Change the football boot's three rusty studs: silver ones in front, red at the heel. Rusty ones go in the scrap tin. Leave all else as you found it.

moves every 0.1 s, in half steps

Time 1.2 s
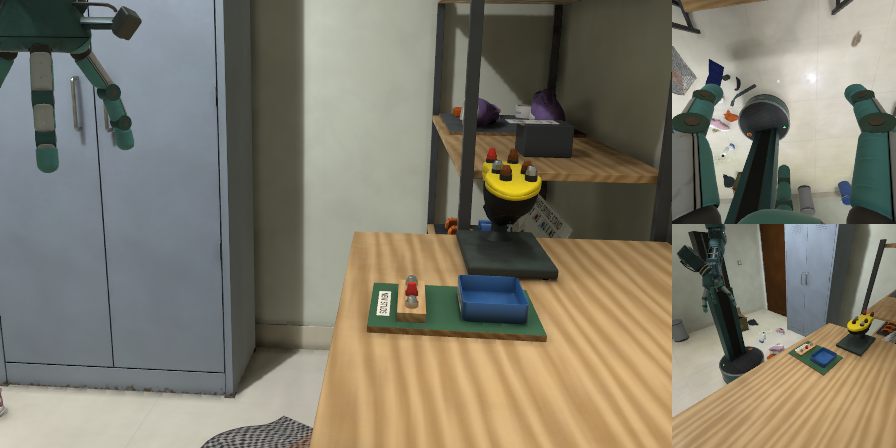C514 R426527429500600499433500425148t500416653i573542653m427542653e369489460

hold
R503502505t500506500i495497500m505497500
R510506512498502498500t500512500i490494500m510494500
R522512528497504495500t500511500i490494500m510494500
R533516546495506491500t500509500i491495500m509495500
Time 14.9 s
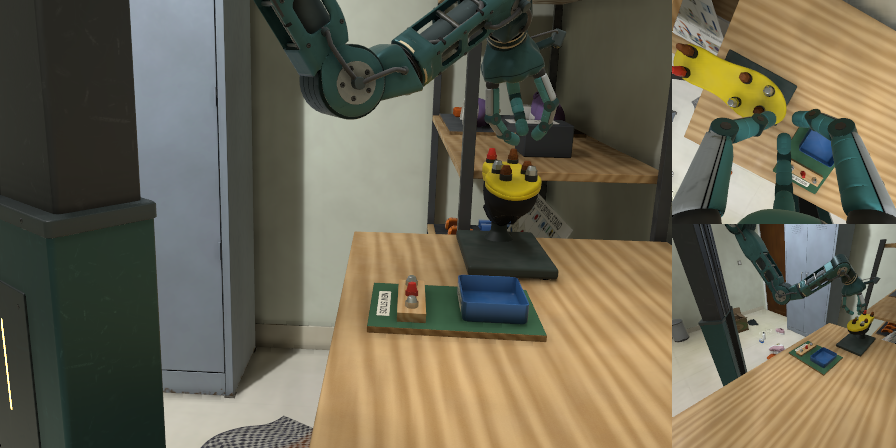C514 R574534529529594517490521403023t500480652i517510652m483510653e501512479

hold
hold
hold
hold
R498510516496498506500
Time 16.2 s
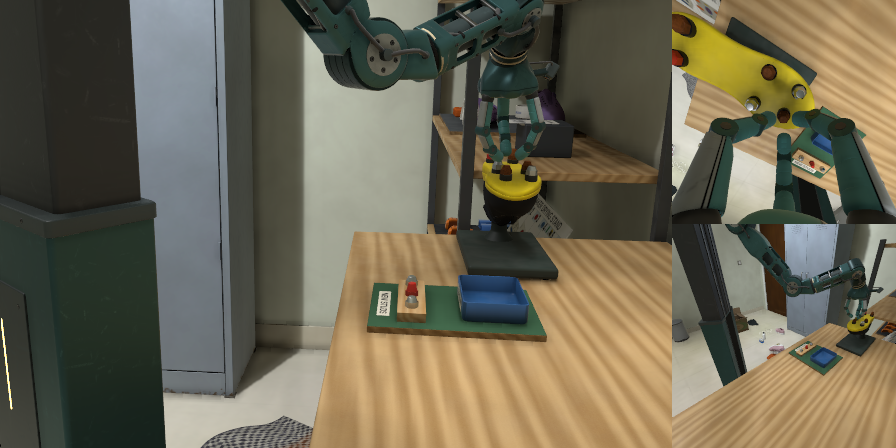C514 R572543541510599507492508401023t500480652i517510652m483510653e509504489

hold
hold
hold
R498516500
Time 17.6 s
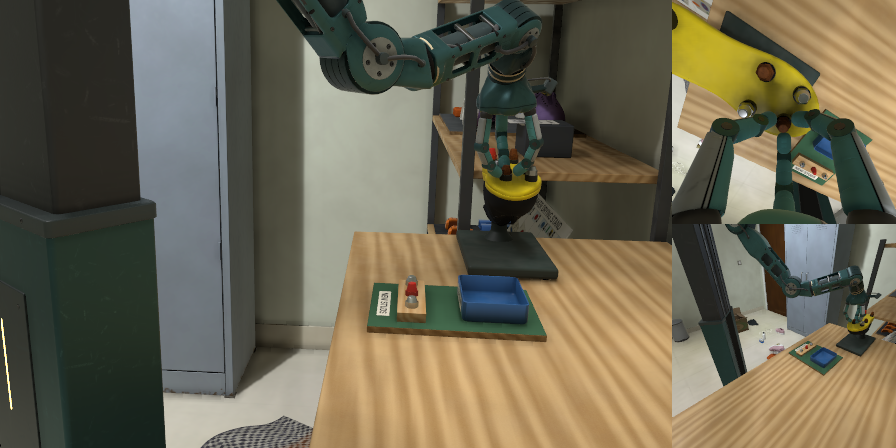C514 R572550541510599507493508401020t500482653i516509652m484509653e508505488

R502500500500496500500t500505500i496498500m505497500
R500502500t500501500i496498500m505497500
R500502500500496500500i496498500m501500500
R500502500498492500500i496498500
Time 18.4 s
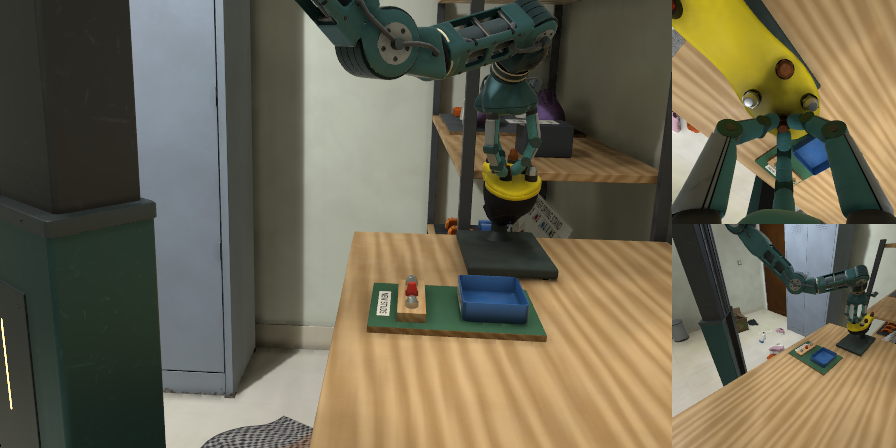C514 R572550541510599507534503406011t500485652i511507652m489507652e513501490

R500500500490400494500t500521489i478487484m523486485
R500500500490400494500t500523487i475485481m526485482
R500500500490406494500t500517491i481489487m519488488
R500502500492414494500t500519490i479487485m522487486
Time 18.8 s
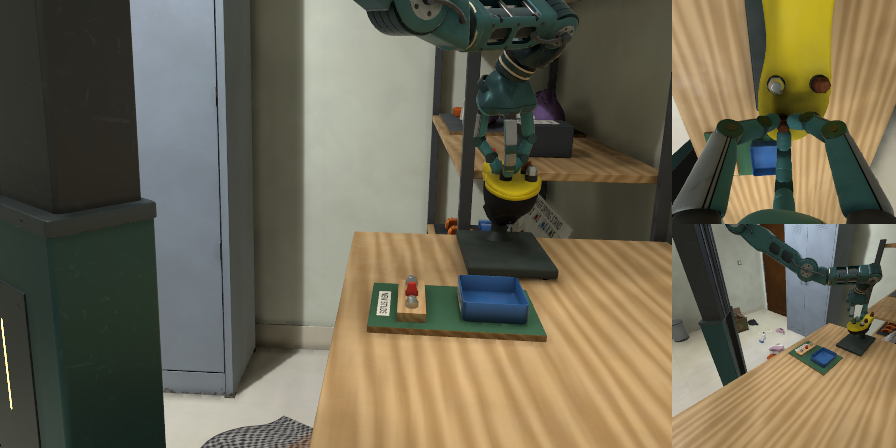C514 R572550541510599507586495449011t500485652i511507652m489507652e523487496

R500500500494434496500t500517491i482489487m519488488
R500500500496464498500i482489487
Ri481489487m520488487
hold
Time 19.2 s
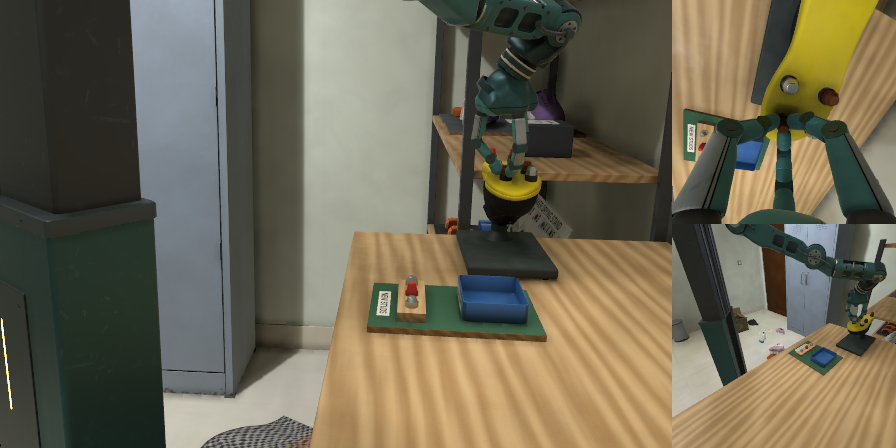C514 R572550541510599507595493470011t500486652i511507652m488507652e527475500

hold
R498500500500502500500t500510496i489493494m511493494
R500500500500504500500t500501500i499499500m501499500
Rt500499500i501500500m499500500
R500500500502508500500t500498500i501501500m499501500
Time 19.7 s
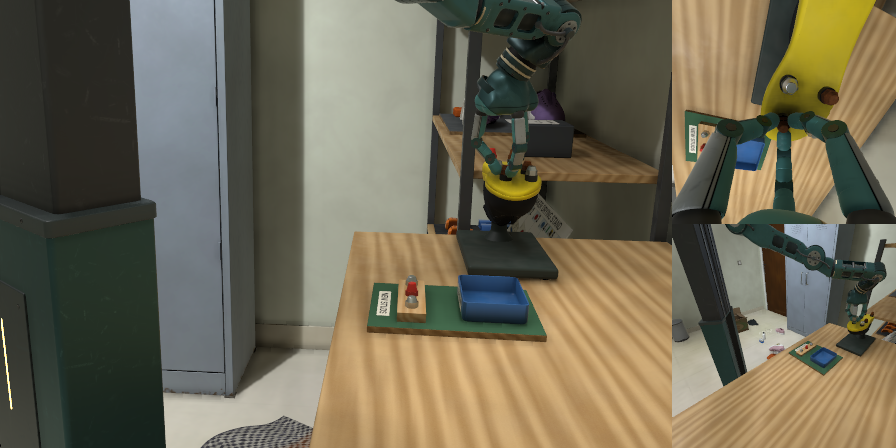C514 R572550541510599507595493468014t500484653i513507653m487507653e527476500

R500498500504536502500t500498499i501501499m499501499
R500496500506566504500t500498499i502501499m498501499
R500496498508586506500t500497499m497501499
R500498498512600506500t500499500i502501500m498501500
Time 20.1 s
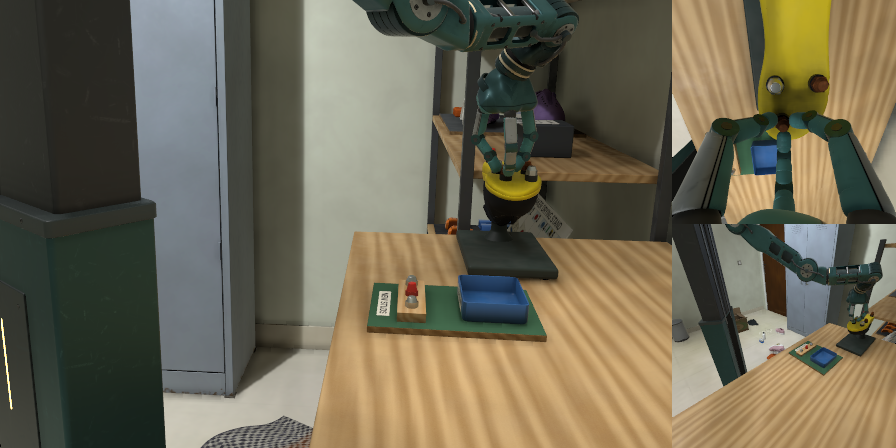C514 R572549541510599506576497435018t500482652i514508652m485508652e521489495

R498498500512610508500i502501500m498501500
R498500500512614508500t500500501
R498500502512616508500i502501500
R498500500512616508500m499501501
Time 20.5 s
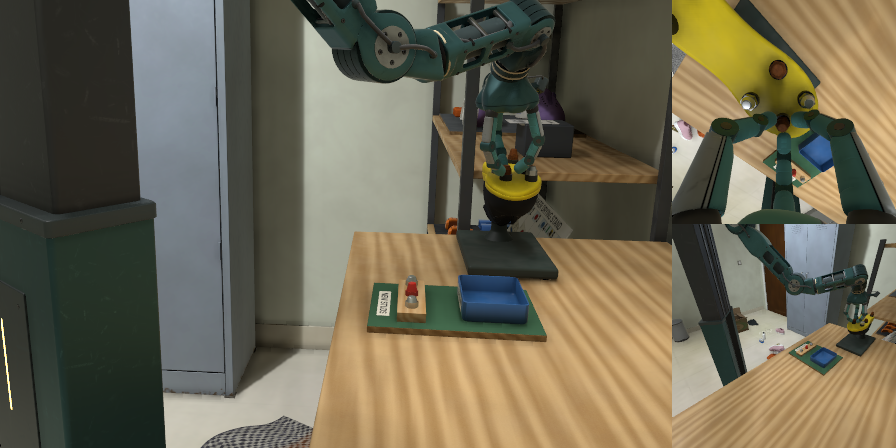C514 R572549541509599507506506400021t500481652i516509652m484509652e510503489

R498500502512616508500t500499500
R500504500512616506500
R498504502510598506500
R500502502506556502500
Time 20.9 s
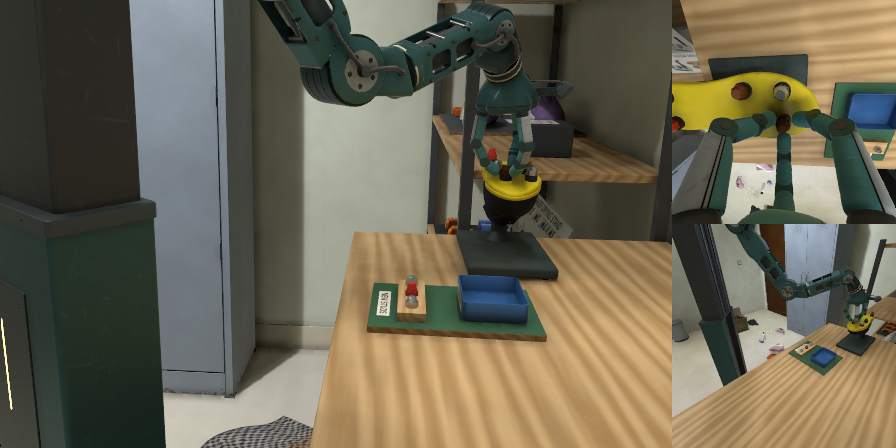C514 R572550541510599507434512426023t500480652i517510652m483510653e501509488

R500500502502520500500
hold
hold
R500502500498498502500t500504500i497498501m505497500
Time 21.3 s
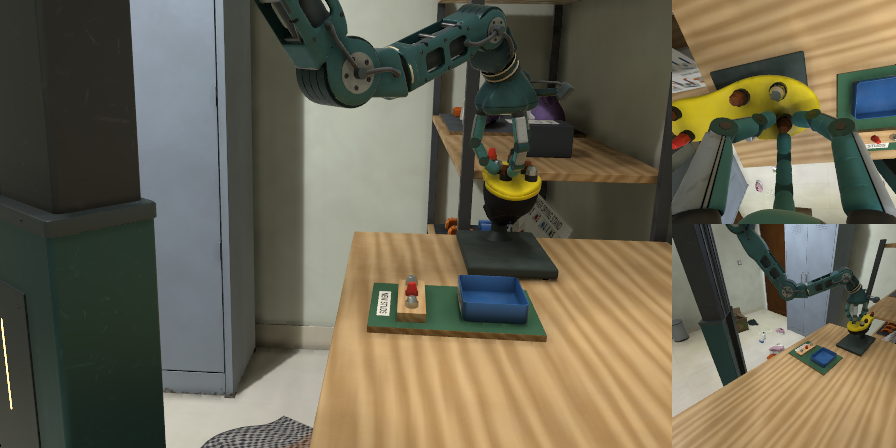C514 R572550541510599507428513432023t500480652i517510652m483510653e500510489

R498502500498496502500t500505500
R500502500500496500500t500505500i496498500m505497499
R500502498500488498500t500505500i495497500m506497499
R500502498496452496500t500500499i495497500m501499500
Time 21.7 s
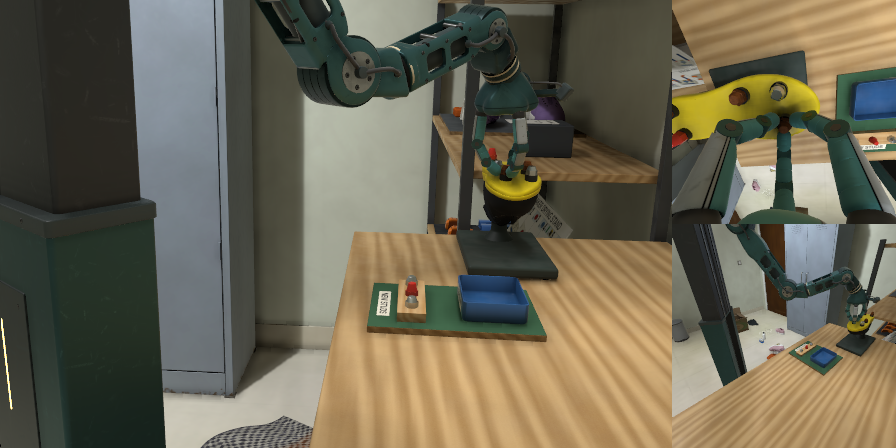C514 R572550541510599507431512429015t500485653i514508653m486508653e500510489

R500502498490412494500t500501499i498499499m502499499
R500502498488390494500t500506497i494497496m507496496
R502500500488384494500t500511495i490494493m512493493
R502500500490384492500t500513494i487492492m514492492
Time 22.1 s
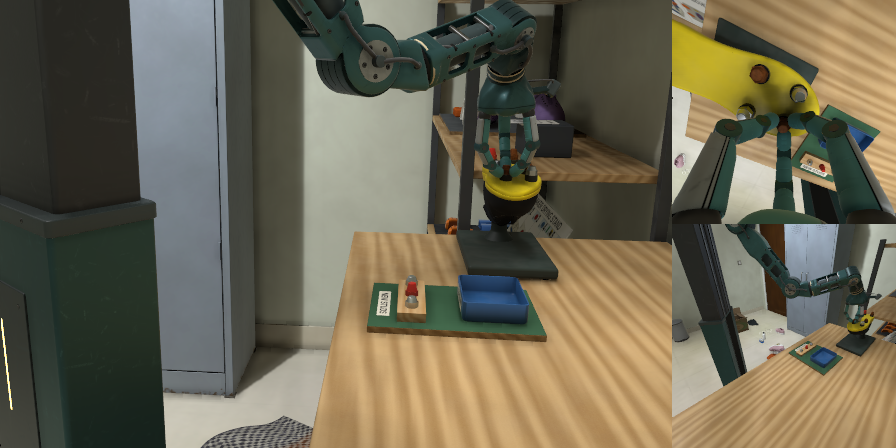C514 R572550541510599506493507401013t500485652i512507652m488507652e508505488

R502498500490384492500i488493493
R502500498490384492500t500511495i487492492m512493493
R502500498488386492500m511493494
R502498498490398494500
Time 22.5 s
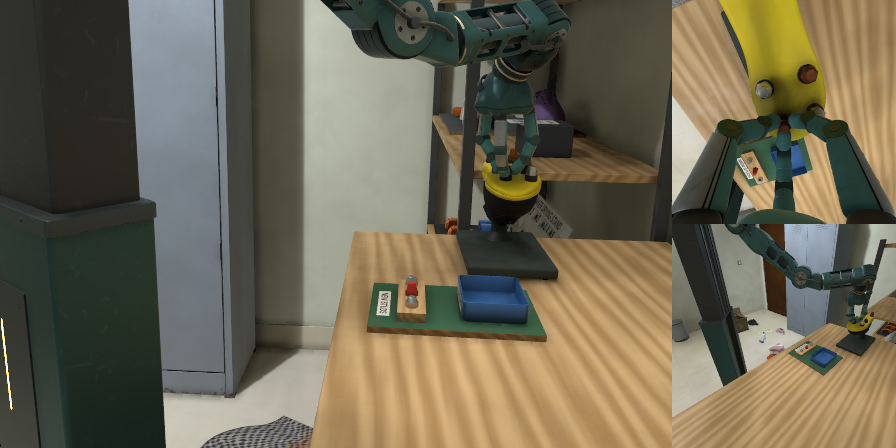C514 R571550541510599507567499426011t500486652i513508653m489506651e519492493

R504500500490414494500
R504500500492426494500
R502500500496452496500t500509496i487492492m510494494
Ri486491491m512493493
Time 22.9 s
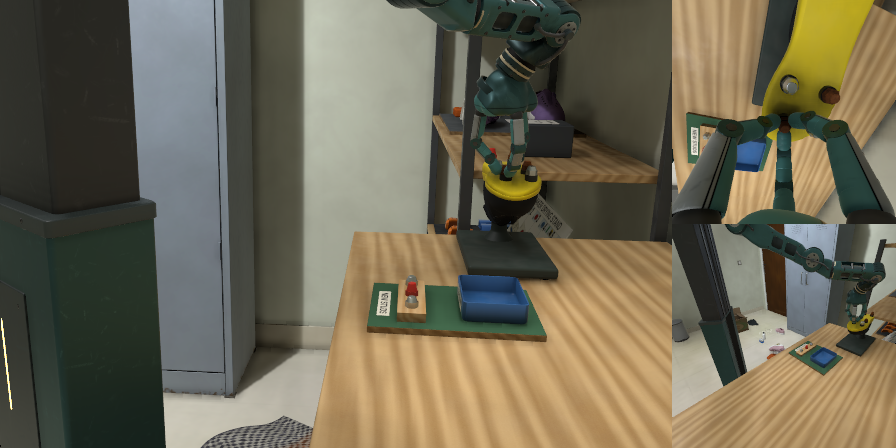C514 R571550541509599508595493469011t500486652i513508653m489507652e527476500

Rt500506498i490493494m508495496
Ri490493494m508495496
Rt500505498i492494496m506496497
Rt500502499i497498499m502499499
R502500500500502500500t500500499i501500500m500500499
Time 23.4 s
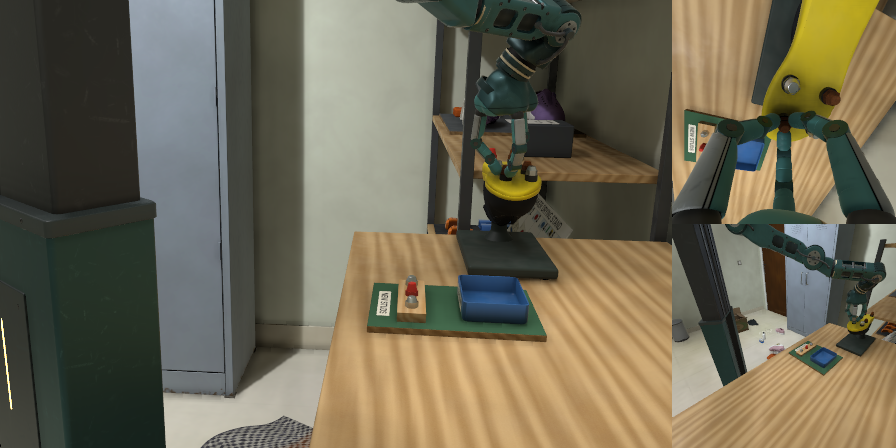C514 R571550541509599507595493470012t500486652i514508653m488507652e527476500

R502498500500504500500t500499500m499501500
R502498500500510500500t500498500i501501500m499501500
R502498500502536502500t500498500i502501500m498501500
R500498500506562504500t500497500i503502500m498501500
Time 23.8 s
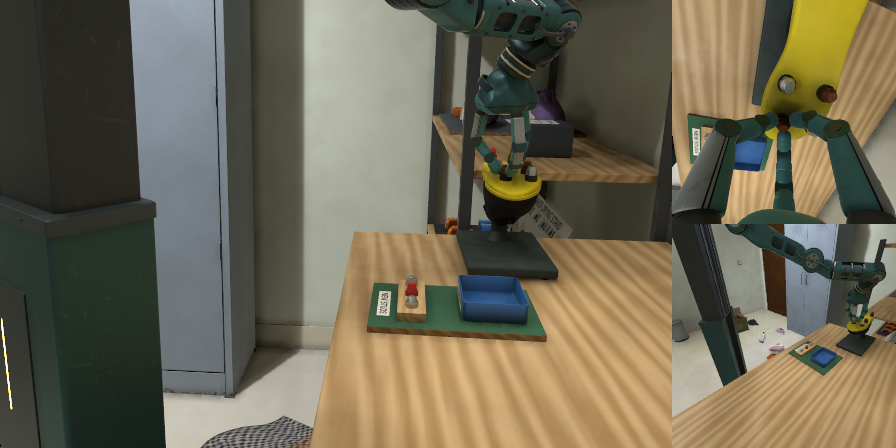C514 R572549541510599507591494460017t500483652i515509653m486508652e526480498

R498498500508582506500t500498499
R498498500510598506500
R498498500512610508500m498501500
R498500498512614508500
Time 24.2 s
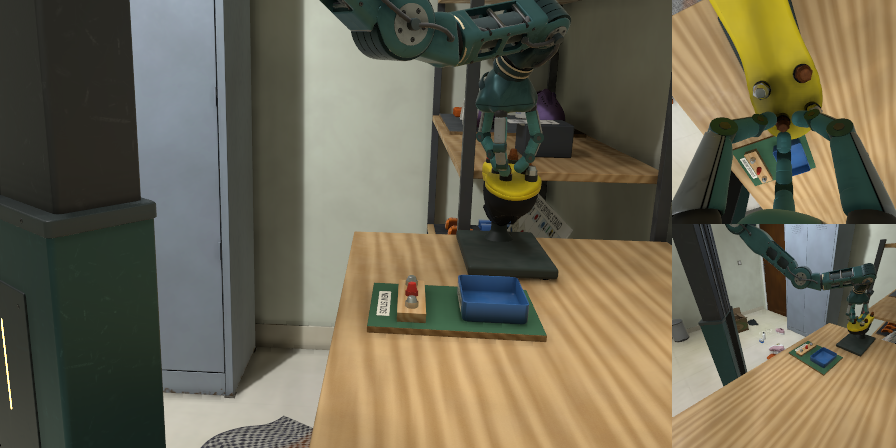C514 R572549541510599507547501412021t500481651i517510653m485509652e516496491

R498500500512614508500t500500501
R498500500510616508500
R498500502512616508500t500499501
R500502502512616506500m499500500
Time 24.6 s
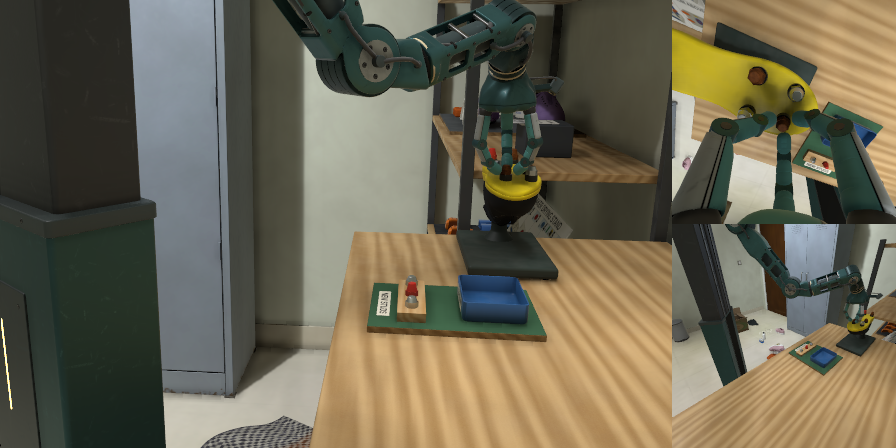C514 R572549541509599507468509406022t500481652i517510653m483510652e505507488

R498506502510602506500
R500502502506562502500
R500500502502522500500
hold
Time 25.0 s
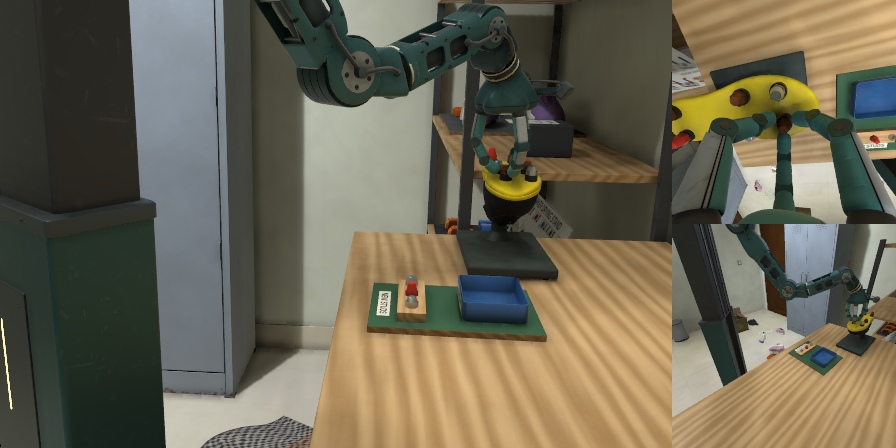C514 R572549541510599507428512432023t500480653i517510653m483510652e500510489

hold
hold
hold
R498502498
R498502498
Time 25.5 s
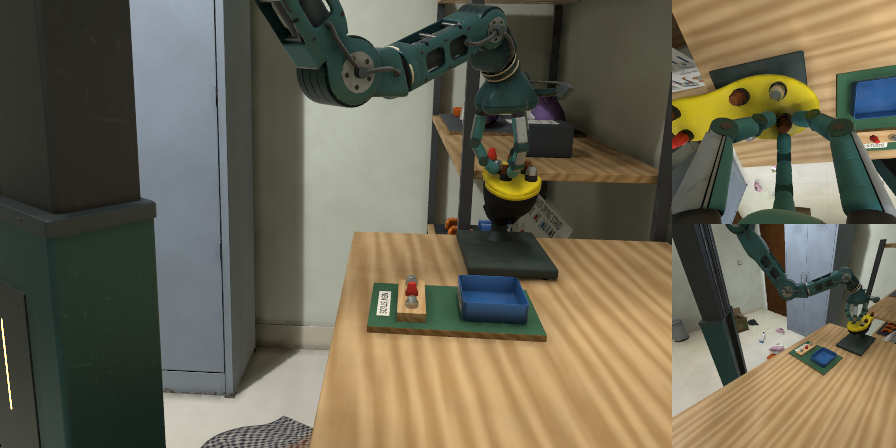C514 R572550541510599507428512431023t500480653i517510653m483510652e500510489

hold
hold
Rt500504500i496497499m503498500
R500500500500498500500t500505500i495497499m504498500
R500500500500496500500t500505500i495497500
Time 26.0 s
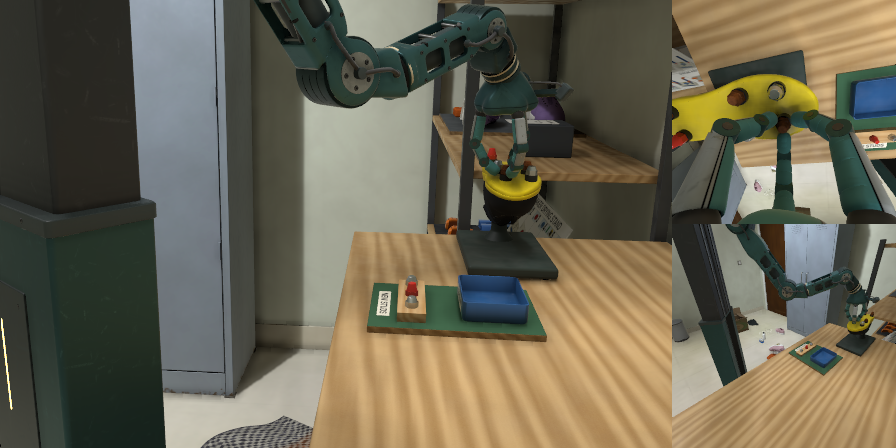C514 R571550541510599507429512431018t500483653i515508652m485509652e500510489

R500500500498490500500t500505500i496498500m504498500
R500502500494454498500t500500499i496498500m504498500
R500502500492412494500t500503499i497499499m502499499
R500502498490388494500t500507496i492496495m507496496
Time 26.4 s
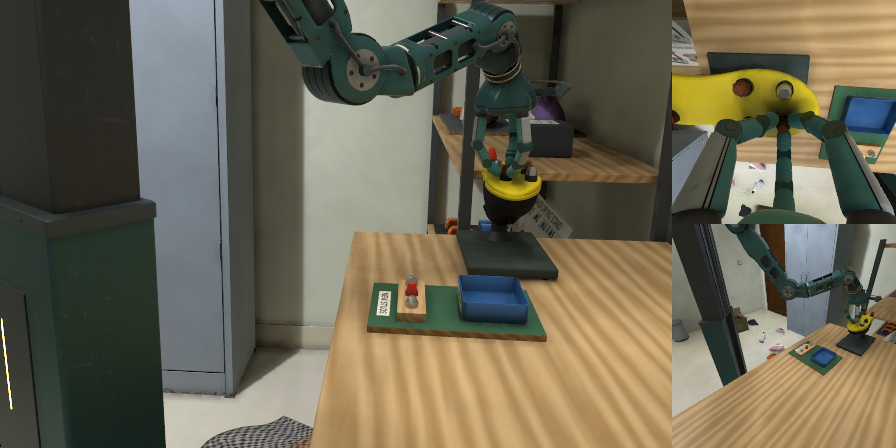C514 R571550541510599506454510412014t500483653i512507653m487508653e503508488

R500500500490384492500t500512494i488493492m511494493
R500500500490384492500t500513494i486492492m512493493
R500498500490384492500i487492492
R500498498488384492500i486492492
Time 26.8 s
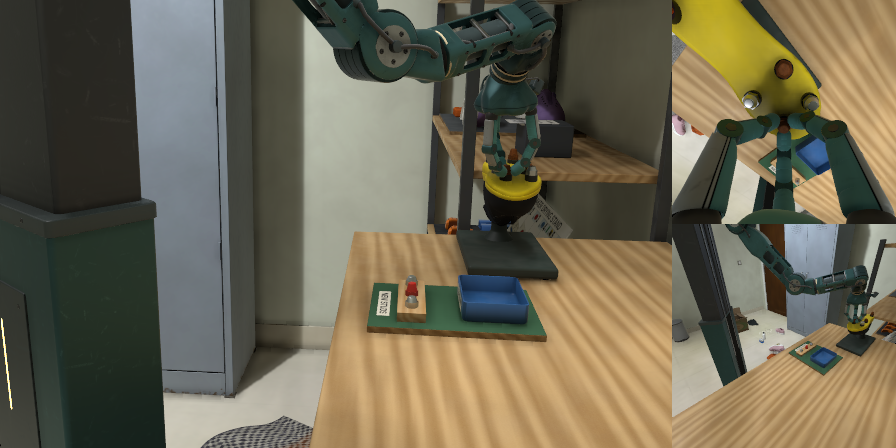C514 R571550541510599507533503406011t500486652i512507653m489506651e513500490

R502498498488386492500i485491491
R500498500490398494500
R500498500492410494500
R500498500492426494500
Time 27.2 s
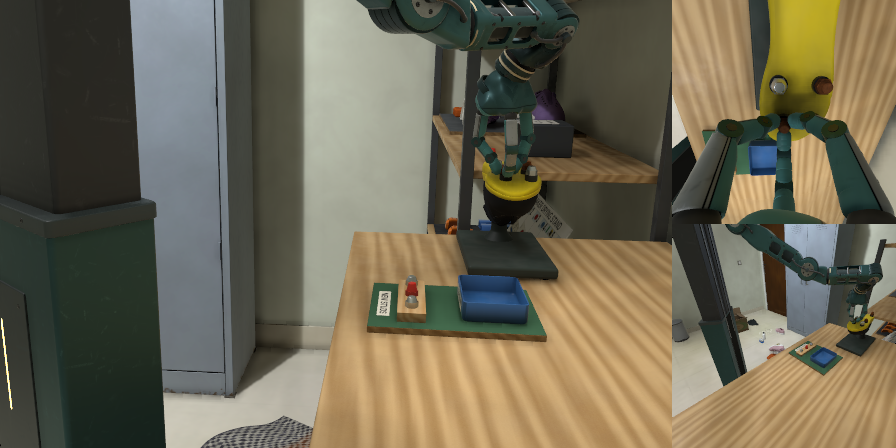C514 R572550541510599507587495452011t500486652i512507653m488507651e524484497

R500498500496456498500
R500498500498484500500
hold
hold
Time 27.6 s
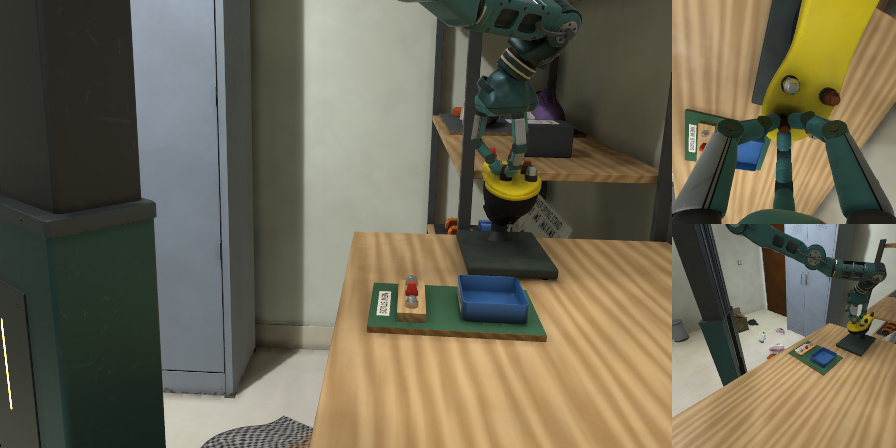C514 R572550541509599507595493470011t500486652i512507653m488507651e527475500

hold
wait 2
R502496500
hold
Rt500510495i485490490m511495494
